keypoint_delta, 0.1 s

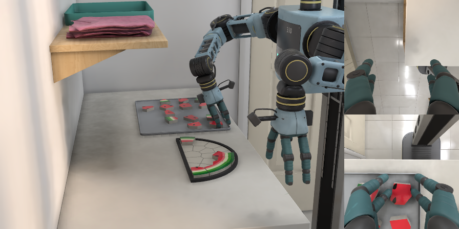R 170 574 1638, 34 94 5, 14 0 -99, 51, tips 19 -34 131, 19 34 131, -19 28 132, -19 -29 131. L 244 440 945, 0 100 0, -12 0 99, 112, tips 19 66 131, 19 -66 131, -19 -66 131, -19 66 131. Base. Camera 602, -1 32 95, 100 2 0

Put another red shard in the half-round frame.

Rt500500500i500500500m500486498r500514500 L500500500500500500500500500 B500500500
